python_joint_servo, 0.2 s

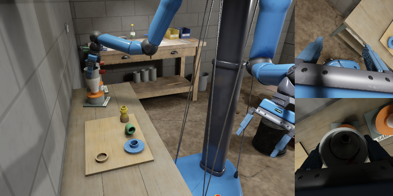R joints 60 19 86 4 -89 165, 358 -669 213, 19 -21 -96, -71 -71 1, 91. L joints 35 -12 120 28 -89 153, 423 323 229, 52 -22 -83, -2 -97 24, 94. Torso joints 827. Base. Camera 980 417 615, -65 -62 -44, -68 73 -3
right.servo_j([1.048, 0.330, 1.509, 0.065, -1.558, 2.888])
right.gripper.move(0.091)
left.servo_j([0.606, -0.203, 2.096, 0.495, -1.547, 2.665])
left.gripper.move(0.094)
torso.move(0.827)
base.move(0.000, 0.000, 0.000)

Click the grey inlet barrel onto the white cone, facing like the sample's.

right.servo_j([1.047, 0.333, 1.512, 0.064, -1.566, 2.889])
right.gripper.move(0.094)
left.servo_j([0.609, -0.203, 2.093, 0.497, -1.546, 2.661])
